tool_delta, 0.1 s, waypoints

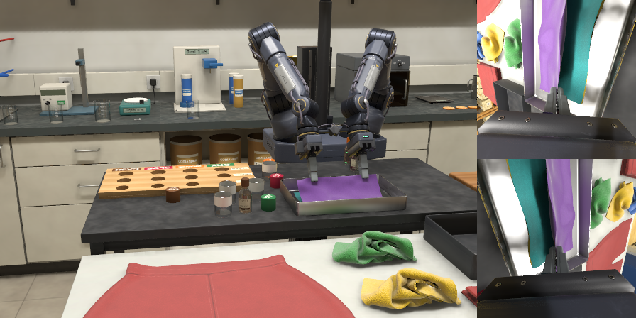R 224 480 1445, 7 86 -51, 11 -52 -85, 2. L 382 479 1468, 7 86 -51, -12 52 85, 2. Base. Camera 550, 0 28 96, 100 1 0

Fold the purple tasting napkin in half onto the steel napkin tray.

R500485505503500500498 L501516505497499500498 B500500500
